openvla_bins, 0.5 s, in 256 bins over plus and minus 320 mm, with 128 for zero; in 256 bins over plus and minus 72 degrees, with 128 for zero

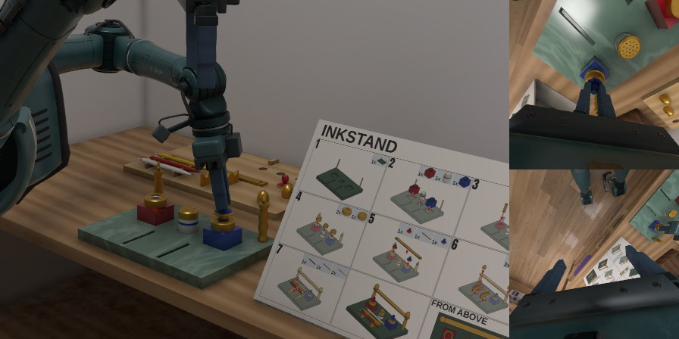R -67 -125 1034, -3 95 32, -17 -32 93, 110. L -55 52 1451, 14 95 29, 15 -31 94, 13. Base. Camera 613, 3 -95 -32

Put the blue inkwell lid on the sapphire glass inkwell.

128 128 128 128 128 128 255 128 132 129 128 128 128 1 128 128 128
